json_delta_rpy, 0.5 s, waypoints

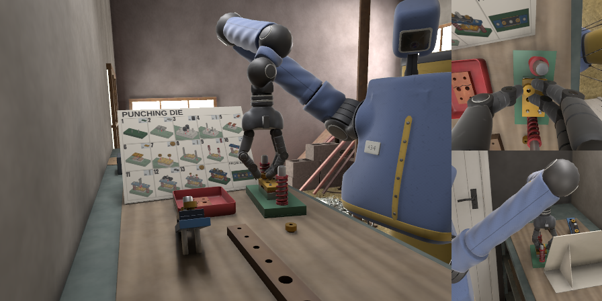R 565 -66 91, 0 1 -100, -94 35 0, 11, tips 0 -17 176, 15 18 178, -15 14 176. Camera 1019 638 281, -43 -89 -15, -90 44 -3

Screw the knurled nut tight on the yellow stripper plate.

{"arm": {"position": {"x": -2.7, "y": -2.2, "z": 0.2}, "rotation": {"roll": -0.5, "pitch": 0.1, "yaw": -55.4}, "grip": 0.00, "thumb": {"thumb_x": 0.0, "thumb_y": 26.4, "thumb_z": -13.2}, "index": {"index_x": 0.0, "index_y": -21.0, "index_z": -9.0}, "middle": {"middle_x": 0.0, "middle_y": -16.1, "middle_z": -7.1}}}
